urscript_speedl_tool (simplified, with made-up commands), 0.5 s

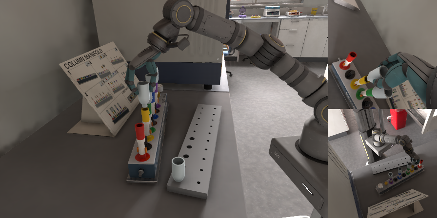R -66 215 559, 0 100 0, -97 0 -24, 25, tips 13 19 104, 20 57 105, 6 56 105. Base. Camera 431, -2 44 90, 100 4 0

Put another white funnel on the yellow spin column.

speedl(in_tool([0.001, -0.002, 0.027, 0.00, 0.00, 0.00]), a=5)
rq_move(222)
set_thumb([0.000, 0.000, 0.000])
set_index([0.000, 0.000, 0.000])
set_middle([0.000, 0.000, 0.000])
set_base([0.000, 0.000, 0.000])
